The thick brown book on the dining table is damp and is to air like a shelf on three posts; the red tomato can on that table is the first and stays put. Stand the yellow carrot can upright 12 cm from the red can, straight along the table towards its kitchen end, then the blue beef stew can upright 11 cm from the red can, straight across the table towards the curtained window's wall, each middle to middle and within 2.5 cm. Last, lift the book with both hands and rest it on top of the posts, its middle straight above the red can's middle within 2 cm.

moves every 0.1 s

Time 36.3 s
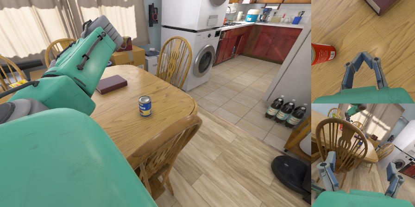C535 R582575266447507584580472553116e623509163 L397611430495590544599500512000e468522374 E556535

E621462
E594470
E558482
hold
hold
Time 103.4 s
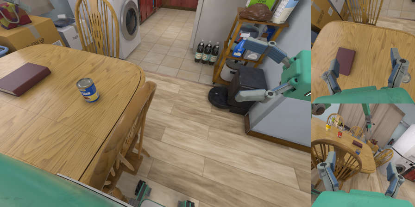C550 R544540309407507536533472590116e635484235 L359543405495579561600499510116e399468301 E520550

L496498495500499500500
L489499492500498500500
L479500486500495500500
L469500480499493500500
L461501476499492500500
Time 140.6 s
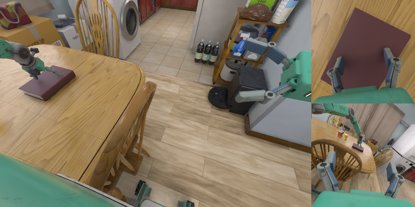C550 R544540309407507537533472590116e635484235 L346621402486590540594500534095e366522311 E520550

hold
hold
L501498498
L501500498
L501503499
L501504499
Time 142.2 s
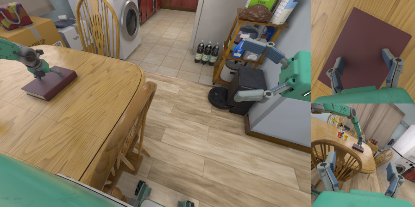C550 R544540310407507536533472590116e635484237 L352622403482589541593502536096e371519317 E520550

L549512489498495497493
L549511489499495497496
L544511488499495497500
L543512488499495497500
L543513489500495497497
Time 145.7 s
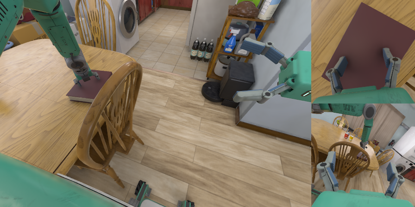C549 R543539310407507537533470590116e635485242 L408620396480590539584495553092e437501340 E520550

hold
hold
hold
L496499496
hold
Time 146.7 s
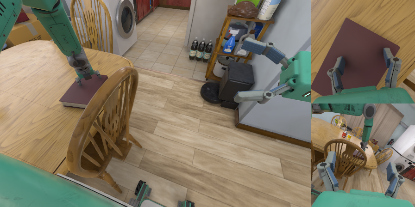C550 R543540309407507536533472590116e635484236 L409621395479590538585497553094e436499334 E520550

hold
hold
L500498498
L500500498
L500503499
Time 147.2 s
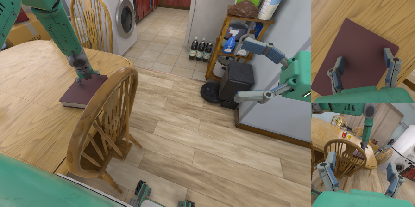C550 R543540309407507536533472590116e635484235 L409621395479590538585497553094e436499334 E520550

L500505499
L500508499
L501509499
L501510499
L501511499
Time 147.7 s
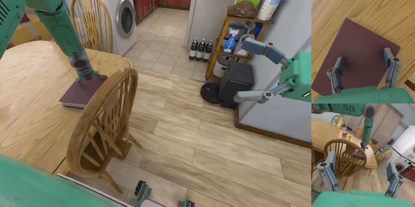C550 R543540309407507536533472590116e634484236 L408622396477590537585499553095e437501335 E520550

hold
L501512499
hold
L501513499
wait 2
B499500500
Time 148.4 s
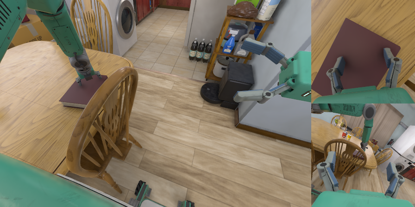C550 R543540310407507537533472590116e634484237 L408622396477590538585500553095e437501336 E520550

B493500501
B484500502
B474500503
B466500504
L495512486 B458500505
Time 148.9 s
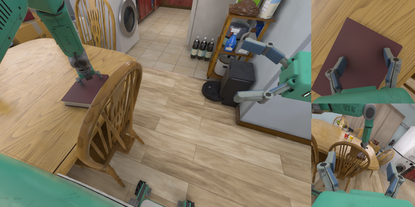C550 R543540309407507536533472590116e634484236 L409622396478590539585498553095e438501335 E520550

B451500505
L497512498499499499495 B444500506
B439500506
B435500507
B433501507
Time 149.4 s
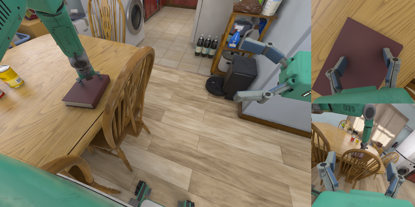C550 R543540309407507536533472590116e635484240 L409622396478590538584497554092e438501339 E520550

B431501508
B431500508
B431499508
L497512496499500500507 B432500507
B435500507
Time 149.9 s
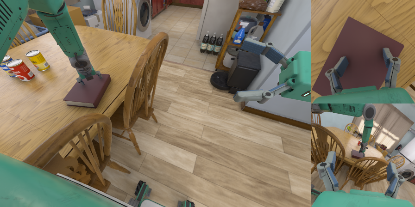C550 R543540309407507537533472590116e635484240 L409622397479590539584496554091e439501339 E520550

B440500507
B446500506
L496511497498501501500 B452501505
B459500504
B467500504
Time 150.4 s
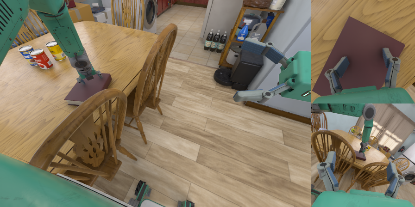C550 R543540310407507537533472590116e634484238 L409622397480590540584495554091e439501338 E520550

B475500503
B484500502
hold
B495500501
B489500502
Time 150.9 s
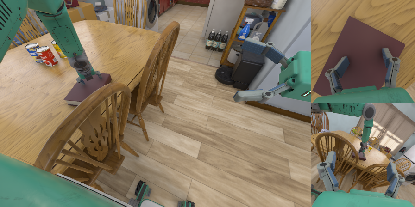C550 R543540309407507537533472590116e633484236 L409622396480590540584495554090e437501335 E520550

B480499503
B471499505
B463498507
B455498508
B448497509
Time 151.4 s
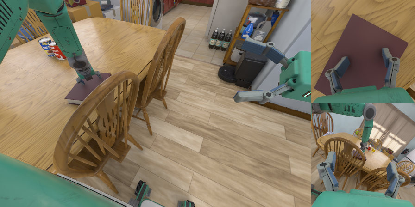C550 R543540309407507536533472590116e635484238 L409622396480590540584495553089e439501338 E520550

B442497510
B438496511
B435496512
B432496513
B430497513
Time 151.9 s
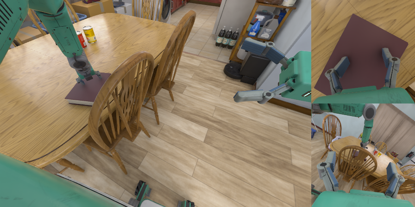C550 R543540309407507536533472590116e635484240 L409622396480590540584495553089e439501340 E520550

B430497513
B431496513
B433496512
B437496511
B441497511
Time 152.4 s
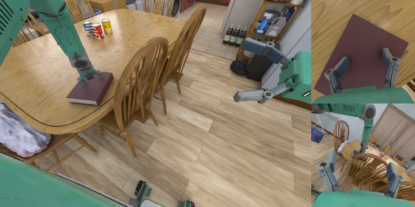C550 R543540309407507537533472590116e635484239 L410622397481589540584494553090e439501339 E520550

B446497510
B451498509
B459498507
B467498506
B476499505
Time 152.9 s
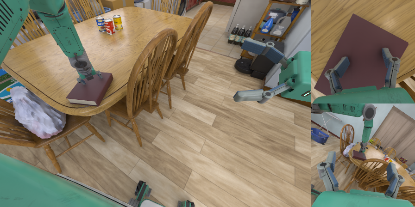C550 R543540310407507537533472590116e634484238 L410622397480589540584494554090e439502337 E520550

B484499503
L493511491 B492500501
hold
hold
hold
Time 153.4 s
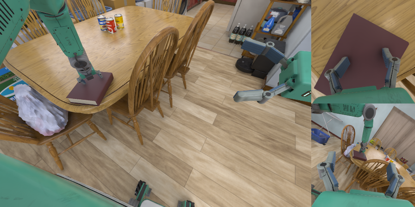C550 R543540309407507537533472590116e633484236 L410622397481589540584494554090e438501335 E520550

hold
L498500499500500500500
L497502497
L496506495
L494508489
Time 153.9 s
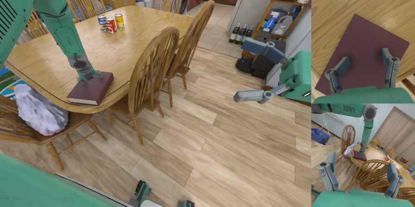C550 R543540309407507536533472590116e634484236 L410622397481589541584493553088e440502335 E520550

L500499499500500500500
L501499501
hold
hold
hold
hold
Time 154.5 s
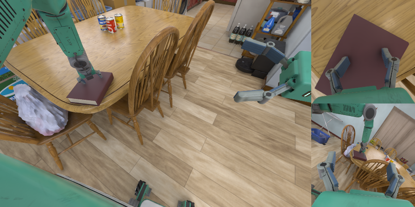C550 R543540309407507536533472590116e634484236 L410622397481589541584494553088e440501335 E520550

L499502499
L499505499
L499508499
R499499500 L500509499
L500510499
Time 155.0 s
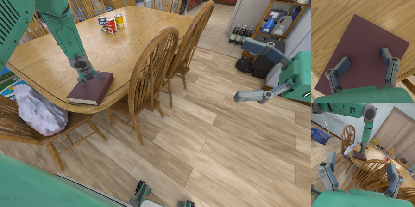C550 R543540309407507537533472590116e634484236 L410622398480589541584494553089e441502336 E520550

L500511499
L500512499
hold
L499513497
L497513494
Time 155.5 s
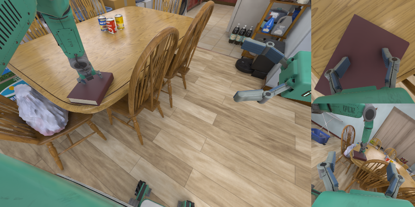C550 R543540309407507536533472590116e634484237 L409622398481589542585493553089e441503336 E520550

L495513488
L492513480
L489513472
L486513466
L485513464
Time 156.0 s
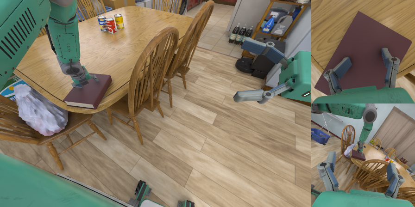C550 R543540309407507536533472590116e634484237 L406623388483588544584490553087e449504335 E520550

L486512473
L487512475
L486513475
L486513474
L485513473
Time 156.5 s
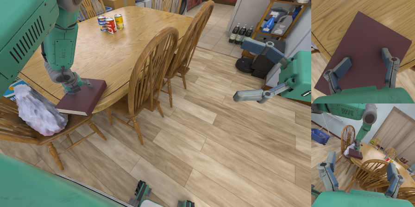C550 R543540309407507536533472590116e633484237 L400623377483588544584489553088e453506335 E520550

L489513481
L491512485
L491512485
hold
hold
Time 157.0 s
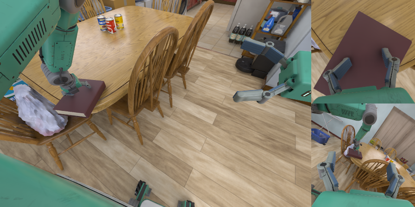C550 R543540309407507536533472590116e633484236 L400623376483588545584488554088e454507334 E520550

hold
hold
L491512485
L490512483
L487512480
L485512477
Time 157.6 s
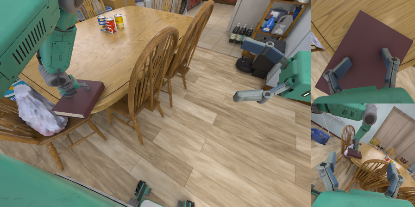C550 R543540309407507536533472590116e633484236 L397623372483588544584489554088e453507335 E520550

L487512480
L489512487
L492511492
L492511492
hold
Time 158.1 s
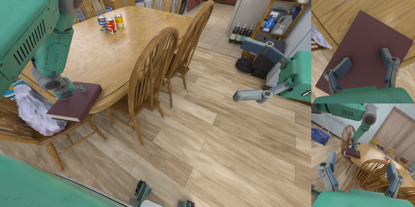C550 R543540310407507536533472590116e633484237 L395623369483588544584489553088e453508335 E520550

hold
R497501501501501499485 L493509493496499503517
R497505502502502497500 L493505493
R498511503503503495500 L493498493
R499516503505505494500 L494490493
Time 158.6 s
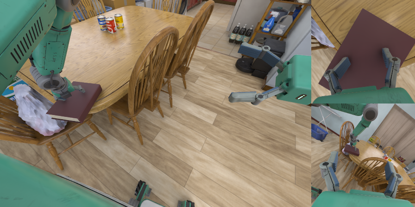C550 R543544310409510540535467588102e634485236 L394622366482589541584492554101e453506334 E520550

R500521504507507493500 L498476496
R502524504508507492500 L503465497499501502500
R504525504508507491500 L506460496497502502500
R503524504507507491500 L508462495495504502500e491457478
R502519503506506493500 L509473495493506503500
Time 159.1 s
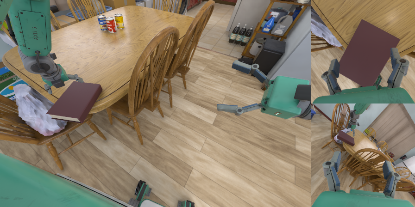C550 R545556313416516552539451578101e640495239 L397606365481590538586497551116e452488325 E520550

R501514502505505495500 L509486496492507503500e476472485
R501511502504504495500 L508492496491506503500e454471486
R500510502503503495500 L507493495491506503500
R499512502504504495500 L510492498491510504500e391478478
R499515502505505494500 L515493499488514505500e406497483
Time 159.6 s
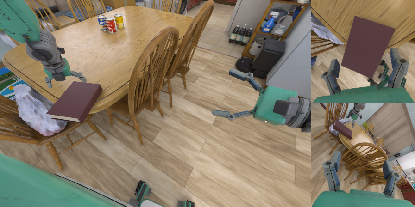C550 R546565315423519561540441570101e638497244 L403600364479594525593512535116e421472315 E520550

R501517504505505494500 L519496495484516506500e443510494
R503521506506506493500 L523495493482519508500
R505524506507507492500 L527494492480523510500
R505525504508508491500 L529494491480525510500
R504525504508508491500 L530494490482526509500
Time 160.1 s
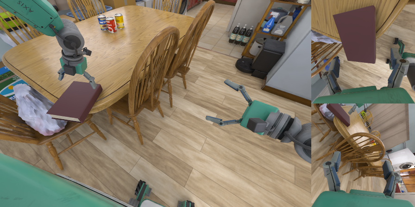C550 R547577318434521572538427556101e632498255 L417598361468595502594532489116e408477316 E520550

R504525504508508491500 L530494491484528509500
R504525505508508491500 L530495491485529508500
R503525505507507491500 L532495491487530507500
R503524505507507491500 L532496491489531506500
R503524504508508491500 L533496491491532505500
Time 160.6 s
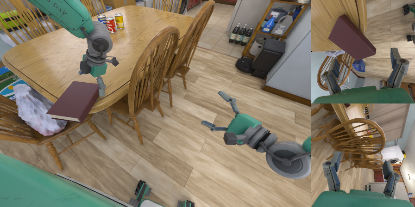C550 R549591321449520583531414540101e623507269 L434596356455590501566534433116e420479320 E520550

R503524504508508491500 L534496491493532504500
R503524504508508491500 L536497492495532502500e526497499
R504524505508508491500 L536498492497532500485
R504525505507508491500 L537499492499533499500
R503525505507508491500 L538501492501533497500
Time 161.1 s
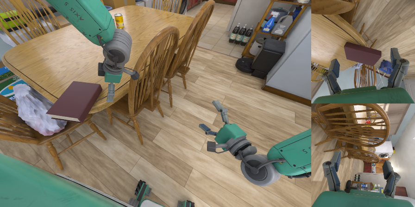C550 R551605325464514592520405523101e615524279 L454595353460589523513530405116e432476319 E520550

R503524505508507491500 L539504492504532495500
R503524505508507492500 L540508492506532494500
R503524505508508492500 L541512492508531492500
R503524504507508491500 L541517492510530489500e508516514
R502522504507507492500 L541521492512528487500e495532527
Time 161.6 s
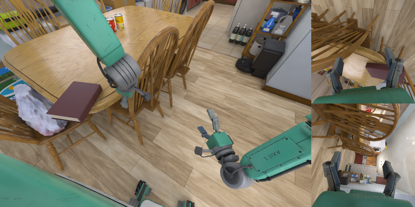C550 R552619328479505598507400506101e607543285 L476603349494586550464545418101e442478320 E520550

R501519504506506493500e496532498 L542524492513527485500
R501514502504505494500e503525495 L542527492515525483500
R502508501503503496500e504517495 L543527492518522480500
R501503500e503508497 L542527492519519478500
Re502504498 L541526491520517477500
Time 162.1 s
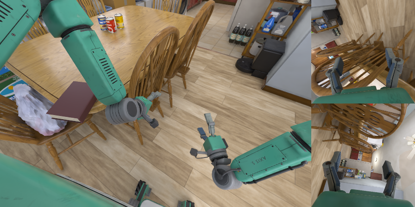C550 R553625329485500599499400500101e606554283 L499617345544561565457579455101e440509337 E520550

L540523491521514476500
L539521490521511475500
L534517490519509476500
L528513490517506478500
L520508493512504484500
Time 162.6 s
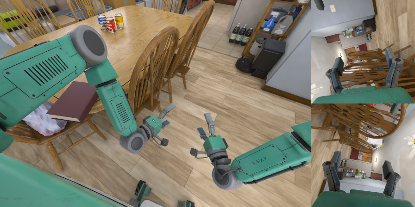C550 R553625329485500599499400500101e607554282 L518627340572513568490599491101e449547340 E520550

L513505495508502489500
L505501498
L501500499502500498500
hold
hold
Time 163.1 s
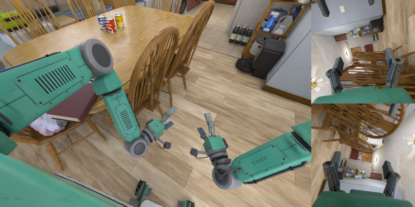C550 R553625329485500599500400500101e607554283 L521628339574504568497600497101e452555338 E520550

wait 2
L499499500
R499499500 L498499501
L498499501
R499498499 L498499500
hold
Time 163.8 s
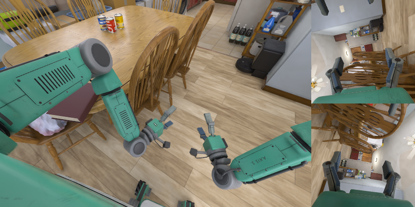C550 R552625329485500599500400500101e606554283 L520628340573504568497600497101e451555338 E520550

hold
hold
B499502501
B496508502
B493516503
B489524505
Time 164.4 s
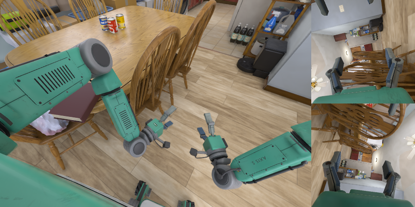C550 R552625329485500599500400500101e604554283 L519628340573505568497600497101e449555338 E520550

B486531507
B483537508
B480543509
B477548511
B474553512
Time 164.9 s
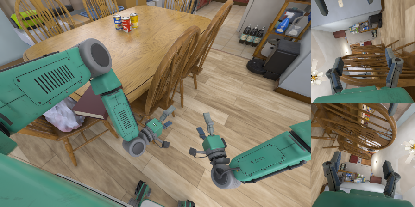C550 R551625330485500599500400500101e604554283 L519629340573504568497600497101e449555338 E520550

B473557513
B471560514
B470562514
B470563514
L500498499 B470564515
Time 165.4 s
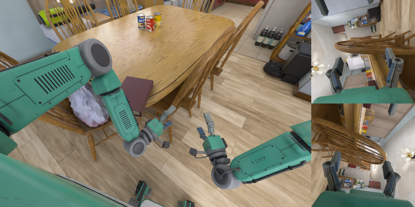C550 R552625329485500599500400500101e606554283 L520628340573504568497600497101e450555338 E520550

B470563515
B470562514
B472559513
B474555512
B476551512
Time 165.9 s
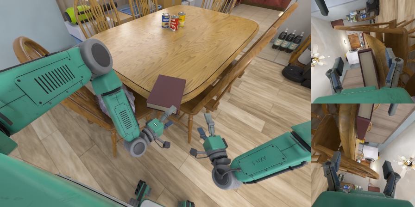C550 R553625329485500599499400500101e604554283 L520628340574504568497600497101e448555337 E520550

B478546511
B481541509
B484534508
B487527506
B491520504
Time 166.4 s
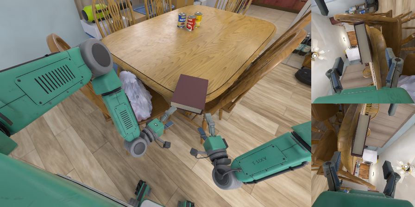C550 R554625329485500599499400500101e609554282 L521628339574504568498600497101e453555337 E520550

B494512503
B497505502
hold
hold
hold
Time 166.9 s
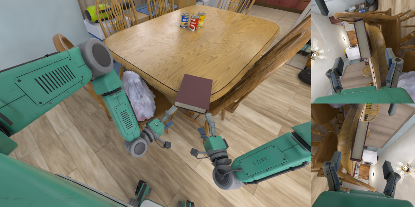C550 R553625329485500599500400500101e607554282 L521628339574504568497600497101e452555338 E520550

hold
hold
R500499503 L501499502
R502501507 L504499505
R504503513 L507499510501500499500
